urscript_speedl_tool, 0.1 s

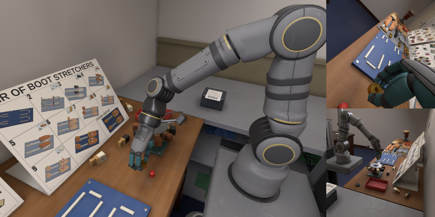R -38 401 341, 1 100 1, -52 1 -85, 19, tips 13 23 104, 20 54 105, 5 54 106. Base. Camera 486, 3 53 85, 100 -6 0

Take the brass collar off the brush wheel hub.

speedl(in_tool([0.015, 0.063, 0.163, 0.03, 0.02, -0.14]), a=5)
rq_move(242)
set_thumb([0.000, 0.000, 0.000])
set_index([0.000, 0.000, 0.000])
set_middle([0.000, 0.000, 0.000])
set_base([0.000, 0.000, 0.00])
